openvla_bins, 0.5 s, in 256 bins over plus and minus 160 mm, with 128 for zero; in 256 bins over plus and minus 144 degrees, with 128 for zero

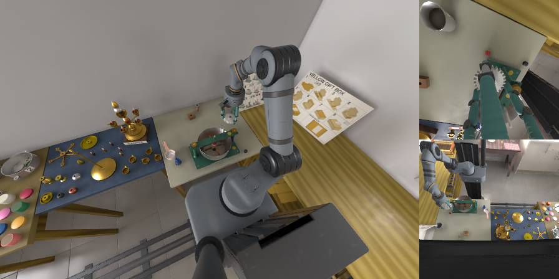R 124 -133 845, 0 52 85, 100 7 -4, 73. Base. Head -22 58. Camera 823, 0 -53 -85

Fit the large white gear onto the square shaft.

82 150 54 128 127 126 133 128 128 128 128 128
